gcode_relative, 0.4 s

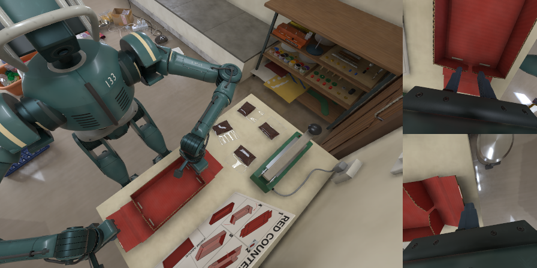R 400 -238 52, -1 9 -100, -2 -100 -9, 0. L 410 133 62, 2 1 -100, -100 3 -2, 37. Base. Camera 597 -30 779, -34 36 -87, 69 73 3

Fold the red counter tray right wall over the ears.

T1 G91 G1 X0.8 Y49.1 Z41.2 A7.4 B-0.3 C0.0 S15.0
T2 G91 G1 X0.0 Y0.0 Z0.0 A0.0 B0.0 C0.0 S39.2
